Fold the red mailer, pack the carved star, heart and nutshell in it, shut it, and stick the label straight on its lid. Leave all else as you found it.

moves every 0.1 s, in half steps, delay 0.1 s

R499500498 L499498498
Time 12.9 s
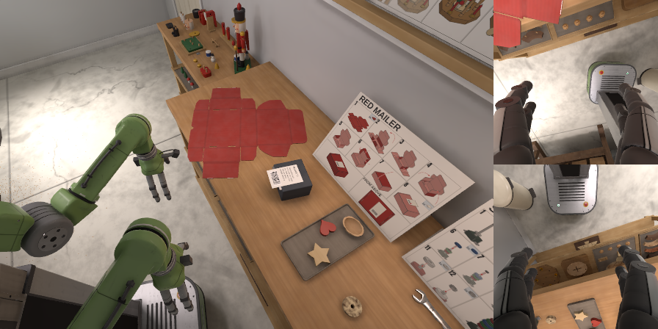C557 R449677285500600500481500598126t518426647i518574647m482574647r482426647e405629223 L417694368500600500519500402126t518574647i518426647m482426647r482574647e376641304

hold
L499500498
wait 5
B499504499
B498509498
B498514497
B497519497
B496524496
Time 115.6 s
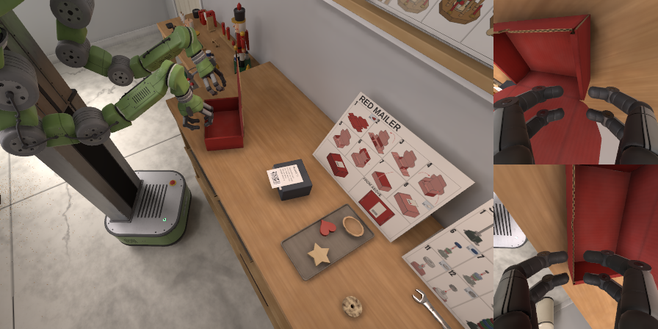C557 R446694433530595503595470512020t518483630i518518630m482518630r482482631e363655394 L462692480548584474504527596032t519524630i518476630m482476630r482524631e360666485

R500476488503500477500 L476490507518490515500
R502492496
R502500499499500498500
hold
hold
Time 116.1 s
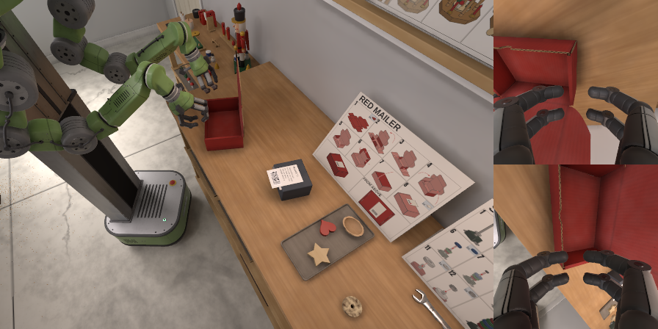C557 R447687430548588505587452511020t518483630i518518630m482518630r482482631e355658390 L455689482539592490493513599032t519524630i518476631m482476630r482524631e361662484

hold
hold
R497500499 L497500499
R497500499 L497502499
hold
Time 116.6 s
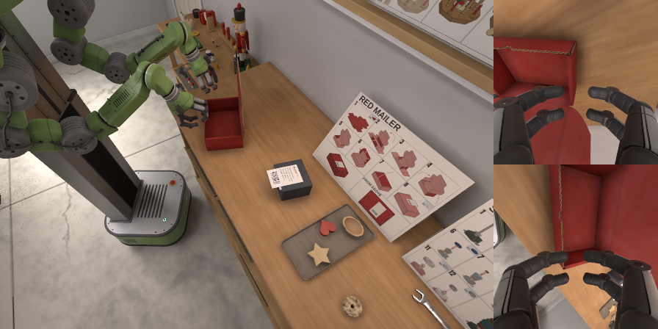C557 R447687430548588505587452511020t518483630i518518630m482518630r482482631e355658389 L455689482539592490494513599032t519524630i518476631m482476630r482524631e361662484

hold
hold
Lt500502502i500498502m500498502r500502502
Lt500511510i500488511m500488511r500512511
Lt500526516i500470516m500470517r500531516
Lt500542513i500463513m500462514r500538513
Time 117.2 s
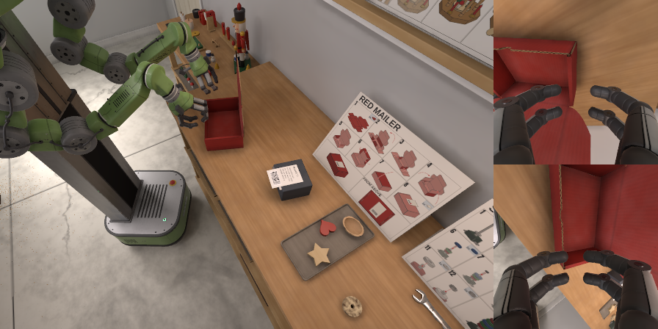C557 R446687430548588505587452511020t518483630i518518630m482518630r482482631e355658389 L455690482538592490494513599047t519531638i518468638m482468638r482532638e360663484

Li500468506m500468506r500532506
Lt500522500i500479500m500478500r500521500
Lt500510499i500489499r500511499
Lm500496499
hold
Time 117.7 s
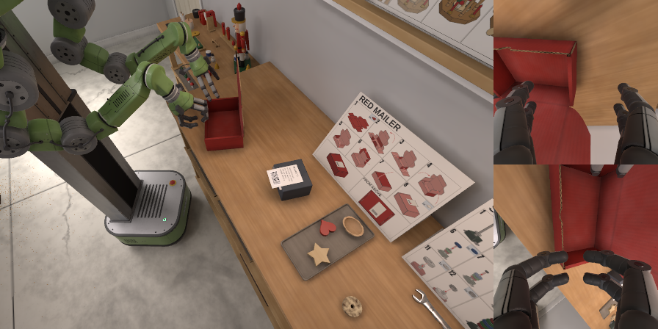C557 R447687430548588505587452511020t518483630i518518630m482518630r482482631e355658389 L455690482538592490494513599126t519574647i518426647m482426647r482574647e360663484

Rt500497503i500502503m500502503r500498502
Rt500487511i500513511m500514511r500486511
Rt500469517i500534517m500534517r500466517
Rt500454513i500543513m500543513r500457513
Rt500460505i500537505m500537505r500463505
Rt500475499i500525499m500525499r500475499
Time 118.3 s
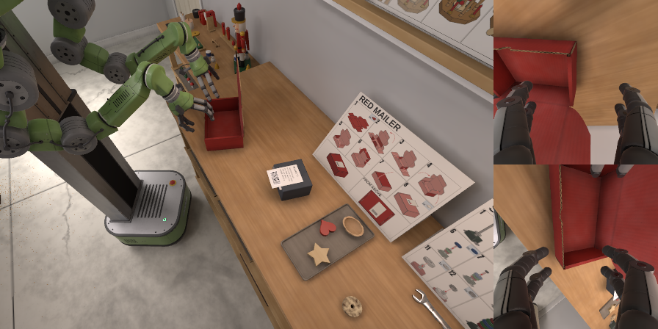C557 R447687430548588505587452511098t519442649i518556648m482556648r482444649e355658389 L455690482538592490494513599126t519574647i518426647m482426647r482574647e360663484

hold
hold
hold
R507486475501504511500t500509500i500494500m500494500r500505500e523494508 L505486472498496508500t500494500i500506500m500505500r500494500
R518474451502510524500t500513500i500488500m500488500r500511500e520496507 L509474442497490515500t500488500i500511500m500511500r500488500e543474491
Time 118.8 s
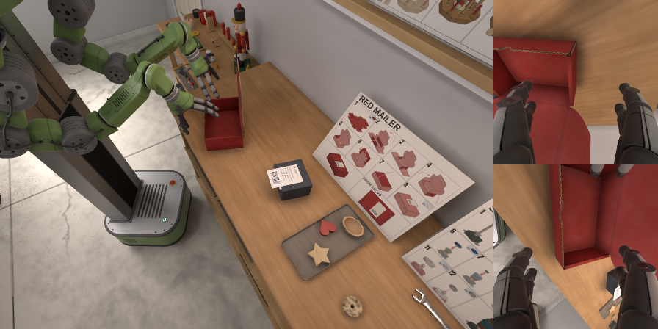C557 R446687430547588505588453511126t519426647i518574647m482574647r482426647e355658389 L455690482538592490493513599126t519574647i518426647m482427647r482574647e360663484

R531468425501512534500i500489500m500489500r500511500 L511470413497478518500t500489499i500511499m500511499
R536468406498512538500t500507499i500489499m500489499r500510499 L505474391497468520500t500491499i500510499m500510499r500490499
R537468391498512529500t500505500i500489500m500489500r500510500e568456491 L493480379498460517500t500494500i500511500m500511500r500490500e526474481
R533478384497510520500t500505500i500489500m500489500r500511500 L484488375500454512500t500495500i500512500m500512500r500489500
R529486385498510513500t500506500i500488500m500488500r500511500 L476492373500448509500t500495500i500512500m500512500r500489500
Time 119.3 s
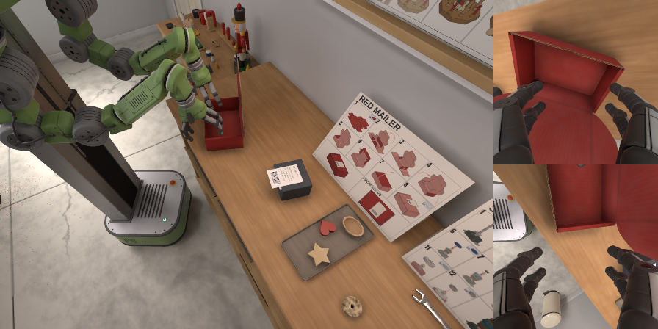C557 R454680409523597502597477502099t519442647i518557647m482557647r482442647e371649390 L456684458525597496468513594101t519559647i518442647m482442647r482558647e371654478

R526490384499512505500t500507500i500489500m500488500r500511500 L472494373500444504500t500493500i500511500m500512500r500489500
R523490383498514501500t500507500i500488500m500488500r500511500 L473498375498442501500t500492500i500512500m500512500r500489500
R521490384499514498500t500508500i500495500m500495500r500510500 L476500378496442500500t500491500i500505500m500505500r500489500
R519486383499512494500t500508500i500495500m500496500r500505500 L479506378491438505500t500491500i500505500m500505500r500495500
R515478385499508489500t500509500r500503500 L481516382488434507500t500491500i500504500m500503500r500496500
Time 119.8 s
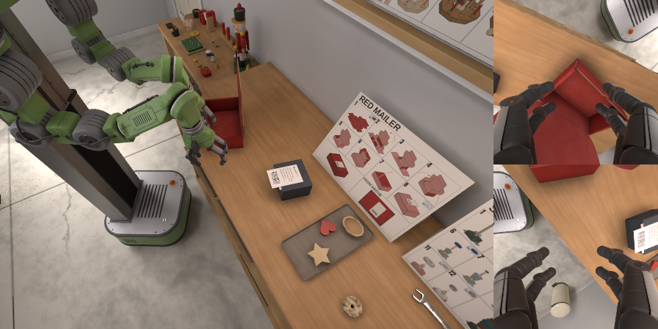C557 R461677377517599500598483491072t519452647i518541647m482540647r482459647e379644382 L450683424520598508425510566073t519548647i518459647m482460647r482541647e377644462

R512466392499504487500t500499500i500495500m500495500r500505500 L489528396485436513500t500496500i500501500m500501500r500499500
R509460403497502483500t500509499i500481497m500481497r500519497 L494536413480440518500t500495499i500513498m500513498r500487498
R507460427495498482500t500504500i500500499m500499500r500500499 L498536439482450517500t500498500i500501500m500501500r500499500
R505464451494496485500t500511499i500493499m500492499r500507499 L499530466485464513500t500494499i500507499m500507499r500494499
R501476477t500499500i500509501m500509501r500491501 L501518486488480507500t500498501i500496501m500495501r500505501
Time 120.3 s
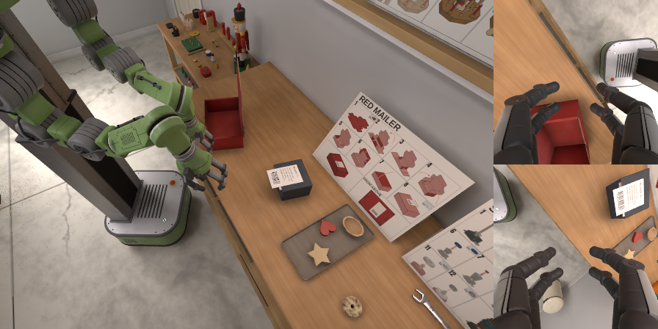C557 R465669349529596499595471488050t519463647i518529645m482529646r482471646e382643372 L447691397503600505401502514055t519539646i518467646m482468646r482532646e388634447

R497490495498498497500
Ri500507501
R498498504500500500500 Lt500501500i500498500r500502500
L499498503500500500500
hold
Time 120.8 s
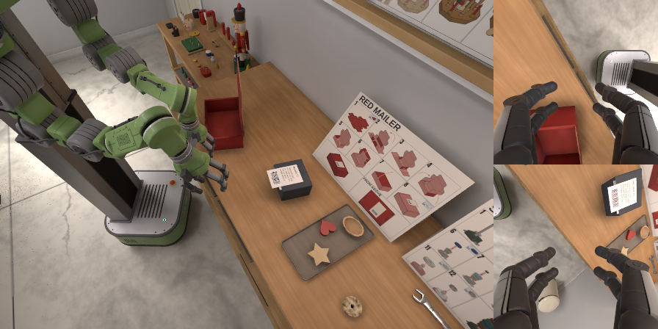C557 R466666346532595498594468490059t519462646i518537647m482537647r482463647e382643371 L447693395500600500400500506057t519537647i518464647m482463647r482537647e389634447

hold
hold
R498498504 L499498505
R499498505 L499498507
hold
hold
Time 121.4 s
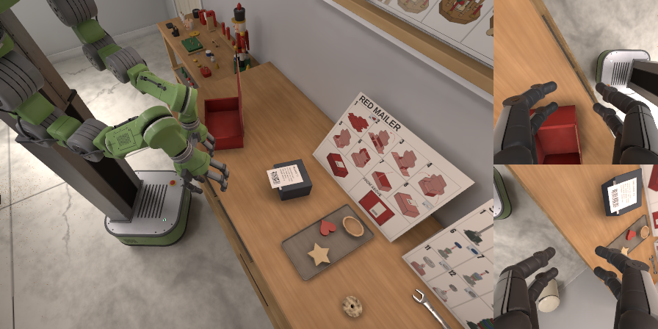C557 R466666346532595498594468490059t519462646i518538647m482537647r482463647e382643371 L447693396500600500400500506058t519537647i518463647m482463647r482537647e390634447

R499498503
B500498501
B501495502
B503490504
R497498499 B505485506
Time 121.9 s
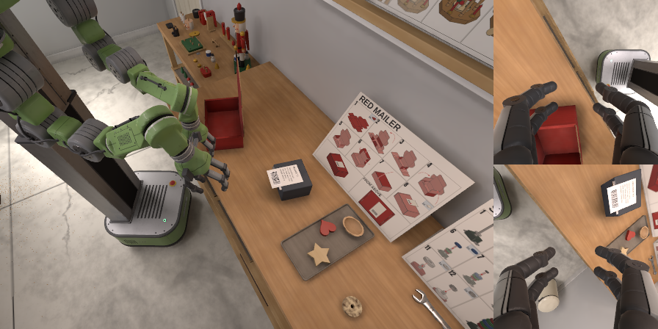C557 R467666346532595498594468490060t519462646i518538647m482537647r482463647e382643370 L447693396500600500400500505058t519537647i518463647m482463647r482537647e390634447

B507481508
B508477509
B509472511
B511467513
B513463515
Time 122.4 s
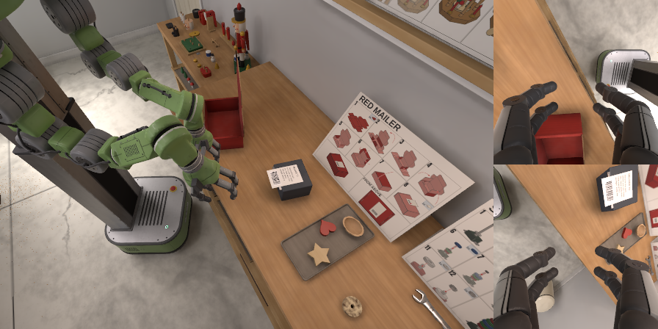C557 R474666338532595499594468494060t519462646i518538647m482537647r482463647e388643361 L453693387500600500400500502058t519537647i518463647m482463647r482537647e393634437

B514460517
B514457518
B516453519
B517450520
B518448521
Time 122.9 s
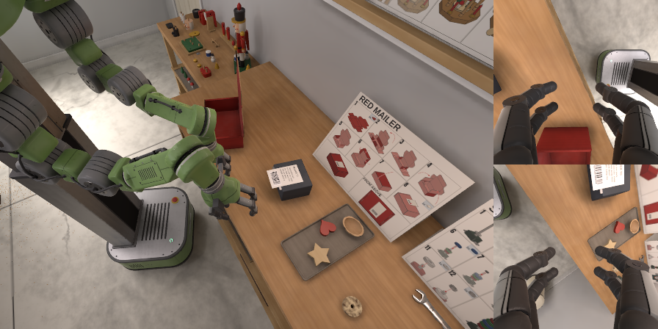C557 R487666324532595501595468500060t519462646i518538647m482537647r482463647e399643342 L463693372500600500400500495058t519537647i518463647m482463647r482537647e400634419

B519446522
B520443523
B520441524
B521440525
B521439526
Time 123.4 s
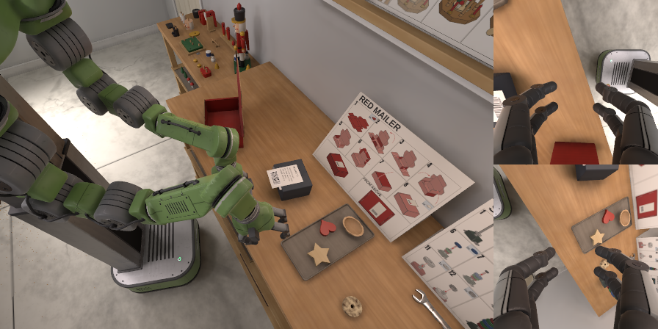C557 R507666308532595504594468508060t519462646i518538647m482537647r482463647e417643318 L479693353500600500401500486058t519537647i518463647m482463647r482537647e411634394

B521438526
B522437525
B522437525
L498500501 B522438525
B521439525
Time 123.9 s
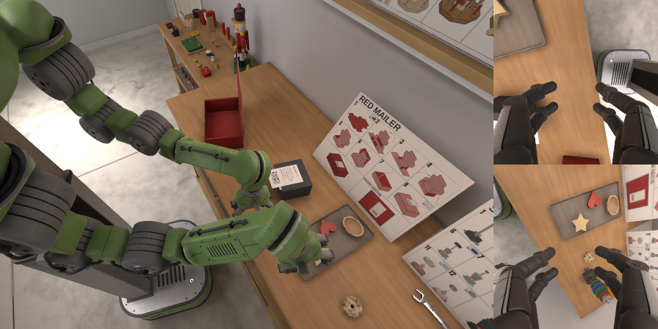C557 R530666291531595507593468518060t519462646i518538647m482537647r482463647e439643293 L497693333500600500403500477058t519537647i518463647m482463647r482537647e426634369

B521440525
B520442524
B520443523
B519445522
B518447522
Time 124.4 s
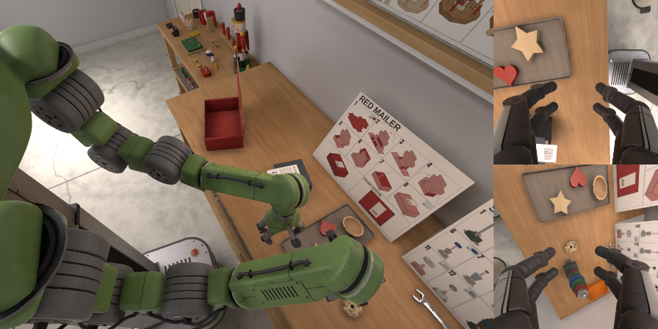C557 R551666279531595510591468525060t519462646i518538647m482537647r482463647e463643272 L515693319500600500405500469058t519537647i518463647m482463647r482537647e442634345

B517450521
B516453519
B515456518
B514460517
B512464515
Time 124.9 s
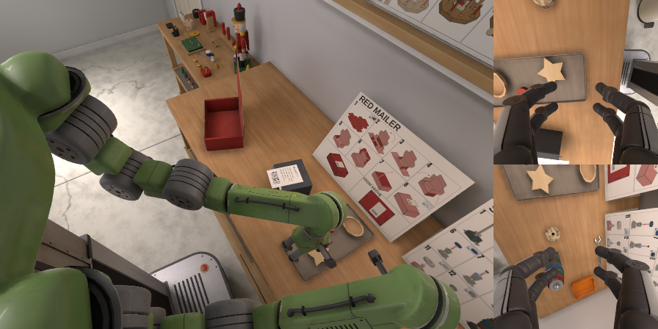C557 R572666269530595513589468533060t519462646i518538647m482537647r482463647e484643255 L534693305500600500408500461058t519537647i518463647m482463647r482537647e458635327

B511467513
B510471511
B508476510
B506481508
B505485506
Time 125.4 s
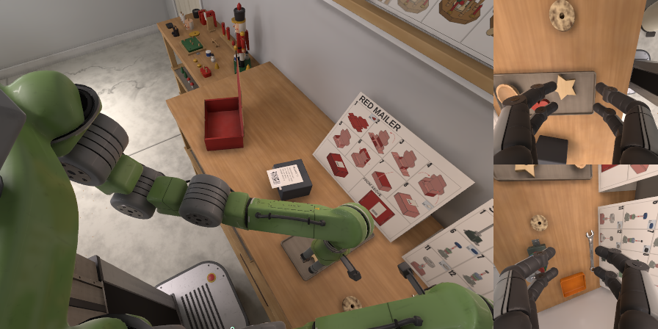C557 R585666264529595514587468537060t519462646i518538647m482537647r482463647e498643246 L544693298500600500410500457058t519537647i518463647m482463647r482537647e468635317

B504489504
B502494503
hold
hold
hold
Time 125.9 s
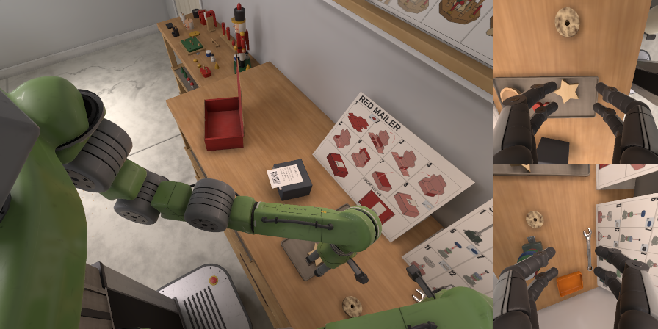C557 R588666263529595514587468538060t519462646i518538647m482537647r482463647e502643244 L547693297500600500410500456058t519537647i518463647m482463647r482537647e471635314

hold
hold
L497524515500498500500
L495548531500496500500
L493564541500496500500
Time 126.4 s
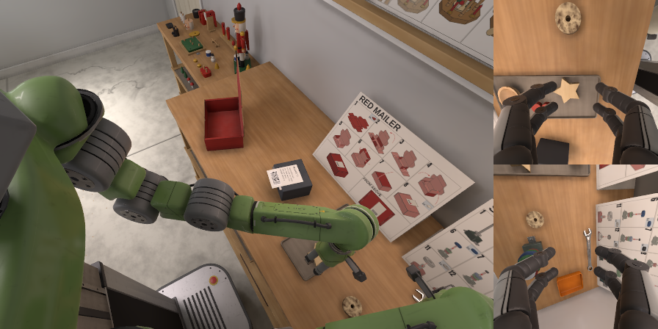C557 R588666263529595514587468538060t519462646i518538647m482537647r482463647e502643243 L547697299499600500411499455058t519537647i518463647m482463647r482537647e471635314

L495568544501496497500
L495562531501496497500
L495548515
L498538504
L498532501500500500500
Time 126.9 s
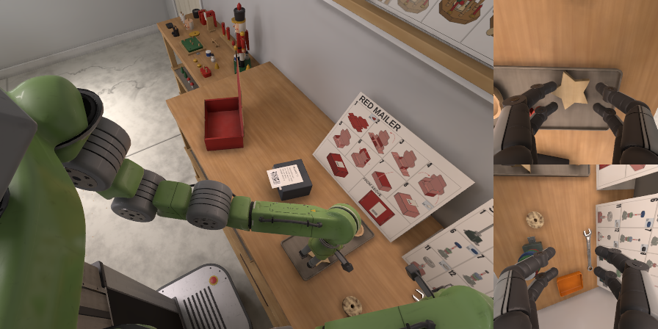C557 R588666264529595514587468538060t519462646i518538647m482537647r482463647e502643243 L546713307500600500412500452058t519537647i518463647m482463647r482537647e469644318

L498518501
hold
hold
Lt500497500i500503500m500503500r500497500
Lt500495500i500505500m500505500r500495500
Lt500495500
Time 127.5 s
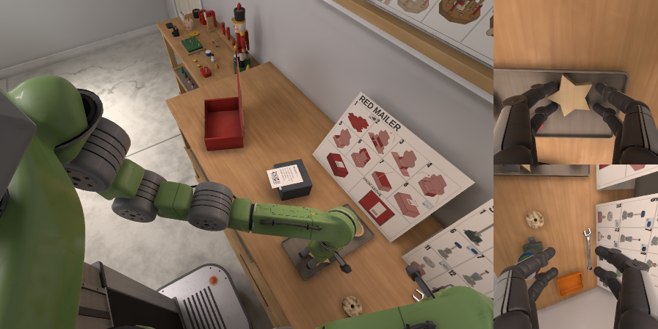C557 R588666263529595514587468538060t519462646i518538647m482537647r482463647e502643243 L546716307500600500412500452055t519536647i518465647m482464647r482536647e470645318

Lt500495500i500505500m500505500r500495500
Lt500494500i500505500m500505500r500495500
Lt500494500i500505500m500505500r500495500
Lt500499500i500501500m500505500r500494500
Lt500497499i500504499m500504499r500496499
Lt500493498i500510498m500510498r500491498
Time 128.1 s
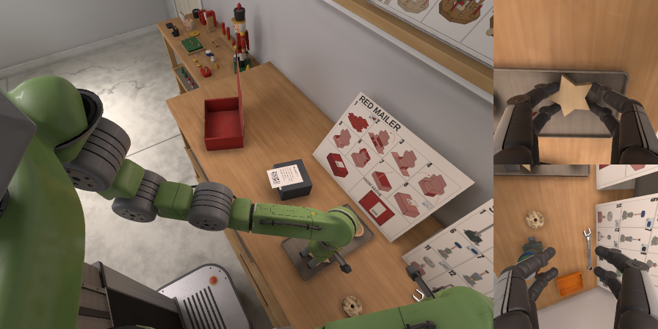C557 R588666263529595514587468538060t519462646i518538647m482537647r482463647e502643243 L546716307500600500412500452044t519529647i518469647m482469647r482531647e470645318

Lt500488497i500516496m500515496r500485496
L496496500t500488497i500517496m500516496r500484496
L496482500t500489497
L498462501
L498436501
L498414508502498499500
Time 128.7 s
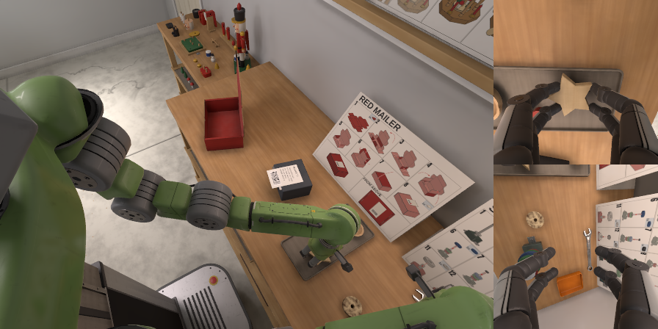C557 R588666263529595514587468538060t519462646i518538647m482537647r482463647e502643243 L546711307500600500412500452042t518528647i518470646m482471646r482529646e469644318

L493398532504496495500
L490392559508494493500t500489497i500516496m500510497r500490497
L487394579510494494500e487468521
L486400589511494496500
L484408594515494498500e495474524
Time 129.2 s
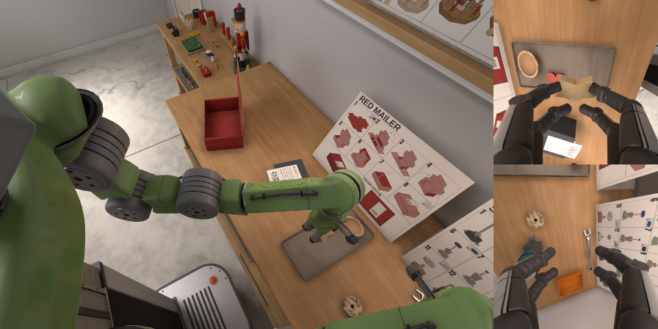C557 R588666263529595514587468538060t519462646i518538647m482537647r482463647e502643243 L545686318505600505414507449038t518526646i518472646m482486642r482514643e465635321

L484414597518496499500e499478523
L482418602520498498500e501480522
Re503498501 L478422607521500500500e502488524
Re503498501 L467430608523502501500e500494525
L460436608524504502500
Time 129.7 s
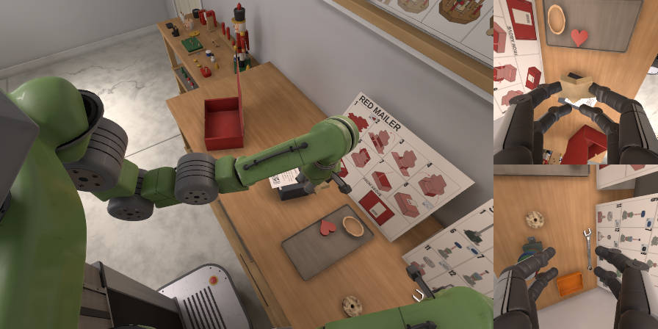C557 R588666263529595514587468538060t519462646i518538647m482537647r482463647e502643243 L540662348507597522416518450037t518526646i518473646m482487642r482513642e464630328

L449442608523506503500
L437446607523508503500
L426454600523510503500
L416458594522510502500
L404464587519510501500
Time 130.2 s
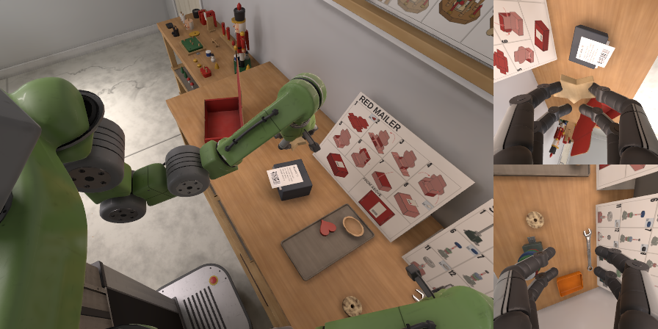C557 R588666264529595514587468538060t519462646i518538647m482537647r482463647e502643243 L524647376509591541412526461037t518526646i518473646m482487642r482513642e457631334

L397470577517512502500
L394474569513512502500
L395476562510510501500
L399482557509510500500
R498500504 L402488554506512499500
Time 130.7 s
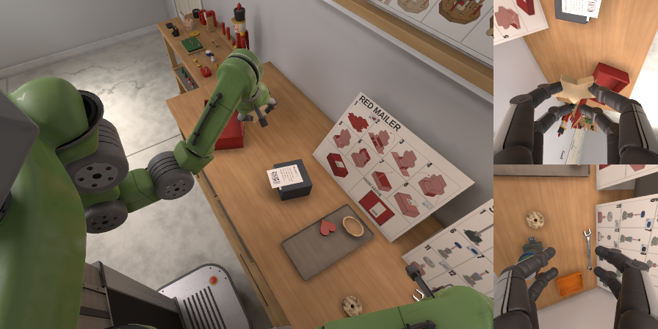C557 R587666264529595514587468538060t519462646i518538647m482537647r482463647e502643243 L500640394514586549409531473036t518525646i518474646m482487642r482513642e444641338

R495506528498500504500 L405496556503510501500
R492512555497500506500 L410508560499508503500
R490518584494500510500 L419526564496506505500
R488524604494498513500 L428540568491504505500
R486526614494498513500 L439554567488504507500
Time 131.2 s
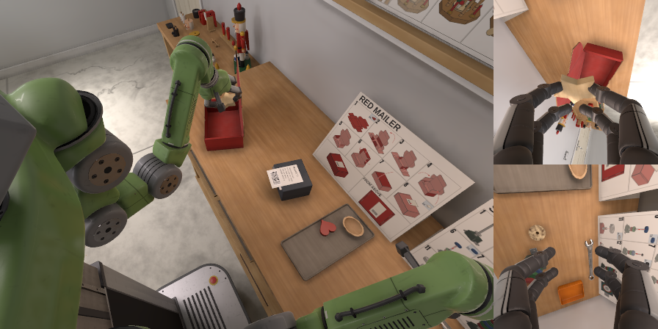C557 R586670278523597511589475539060t519462646i518538647m482537647r482463647e504641248 L474642412519586548406530483035t518525646i518474646m482487642r482513642e433647342

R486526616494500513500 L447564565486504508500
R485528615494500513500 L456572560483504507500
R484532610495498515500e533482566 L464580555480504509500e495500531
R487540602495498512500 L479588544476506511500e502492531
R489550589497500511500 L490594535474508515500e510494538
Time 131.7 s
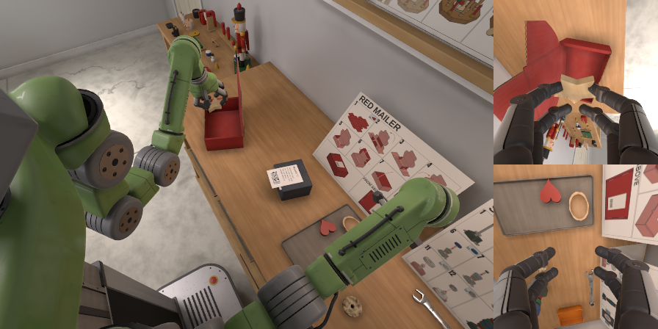C557 R582678306510599504591489541060t519462646i518538647m482537647r482463647e512635265 L463660427515593533404521483035t518525646i518474646m482487642r482513642e430650351

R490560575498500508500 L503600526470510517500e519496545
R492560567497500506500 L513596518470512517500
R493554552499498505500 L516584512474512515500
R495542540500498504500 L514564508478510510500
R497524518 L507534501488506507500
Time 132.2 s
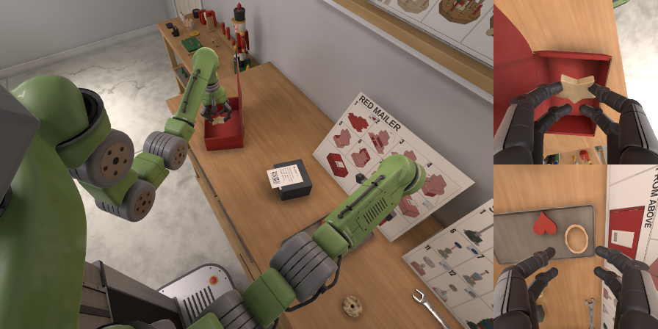C557 R580694328500600499591500542060t519462646i518538647m482537647r482462647e518632279 L464688435502600503401502490035t518525646i518474646m482487642r482513642e434648363

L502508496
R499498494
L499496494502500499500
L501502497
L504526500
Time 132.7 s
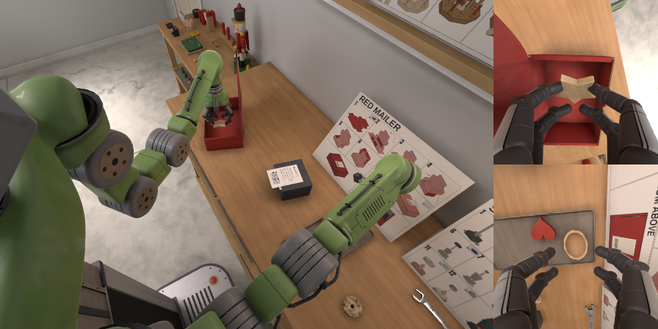C557 R579696329500600500591500542060t519462646i518538647m482537647r482462647e519632281 L464691435500600500400500491035t518525646i518474646m482487642r482513642e436648366

L508550502
L507566501
L503570498i499513497m500500501r500500501
L500564496i499513497
L500550496i499513496
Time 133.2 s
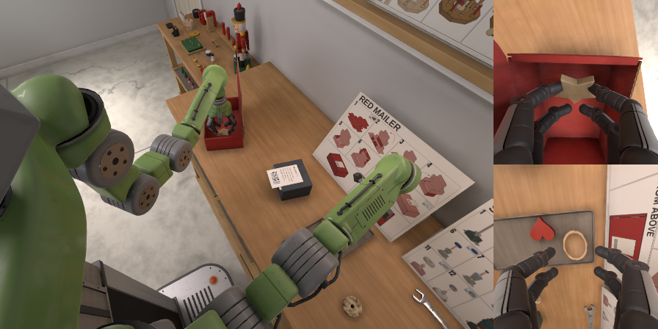C557 R580696330500600500591500542060t519462646i518538647m482537647r482462647e519632281 L466707435500600499400500491035t518525646i518474646m482487643r482514643e436654365

L500536496i499513496
L499526498i499513496
L499520498i499513497
L498522497i499513496m500498500r500501500
Li499513496m500498501r500502501
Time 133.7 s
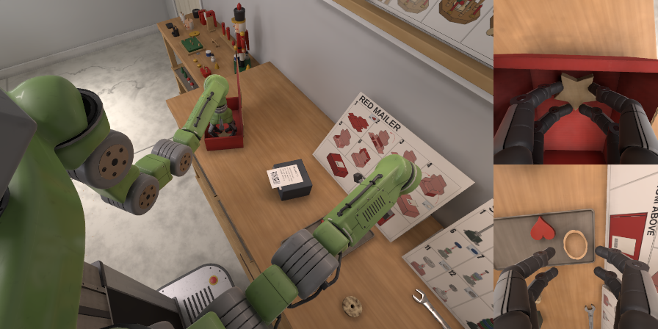C557 R579696329500600500591500542060t519462646i518538647m482537647r482462647e519632281 L466715435500600501400500491031t518523645i518476646m482488642r482512642e436658364

L498514497t500490498i500513496m500502500r500498500
hold
hold
L500500500500500500500
hold
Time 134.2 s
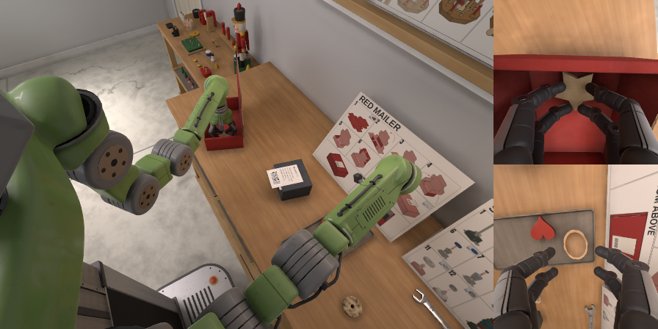C557 R579696329500600500591500542060t519462646i518538647m482537647r482462647e519632281 L466715435499600500400499492028t518521645i518477645m482488643r482511642e436658365

hold
hold
hold
L499498498
hold
hold
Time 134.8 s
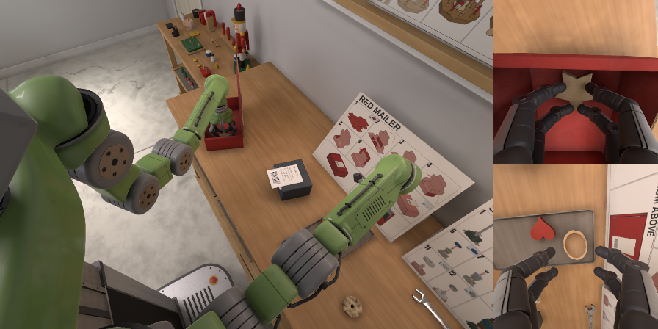C557 R579696330500600500591500542060t519462646i518538647m482537647r482462647e519632281 L466714436500600500400500492027t518521646i518478645m482489642r482511642e436658365

hold
hold
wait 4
R499514498500494500500 L497506495t500492497i500512497
R497532499500486500500 L498514492t500498499i500505499m500493502r500507502
R497544499500482500500 L498514492t500508501i500494501m500482504r500518504
